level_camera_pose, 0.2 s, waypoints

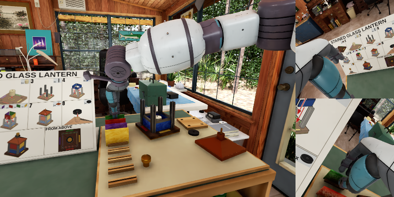R -142 229 620, -1 100 7, -22 -7 97, 12, tips 21 41 153, 34 74 155, 9 74 155. L -364 -37 260, 0 100 0, 57 0 -82, 119, tips 22 14 152, 30 -130 154, 6 -130 154. Base. Camera 311, 0 26 97, 100 0 0
R465557405499600507478493597012t500500500i500500500m500500500 L409491315500600500557500418119t500500500i500500500m500500500 B500500500

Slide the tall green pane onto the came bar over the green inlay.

R465559405499600507478493597002t500504500i500493500m500494500
